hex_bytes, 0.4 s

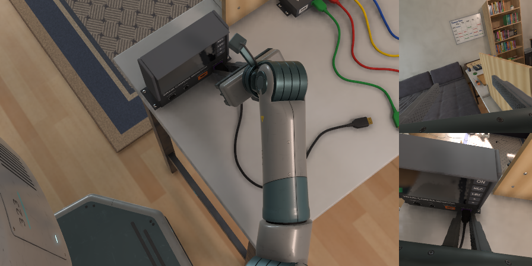R -4 983 523, -37 78 50, 81 0 59, 19. L -134 594 795, 88 13 46, 45 14 -88, 128. Camera 1007, -5 93 36, 100 6 0

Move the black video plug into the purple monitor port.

7C17FC7C0800800800FFF7F67E47FA800800800000
